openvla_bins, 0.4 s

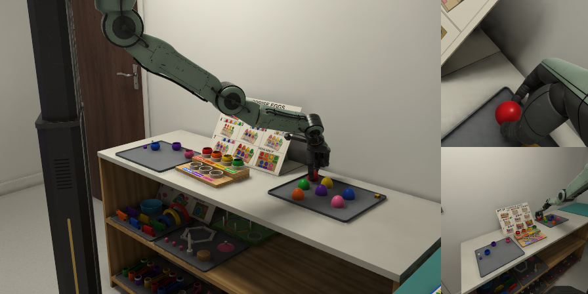R 373 105 1854, 1 95 31, 47 -28 84, 22, tips 19 27 149, 20 84 150, 8 53 89, -13 48 79. Camera 1468, -1 -95 -31

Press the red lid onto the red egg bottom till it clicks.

127 121 126 128 128 128 10 129 141 125 130 116 125 128 128 125 128 128 125
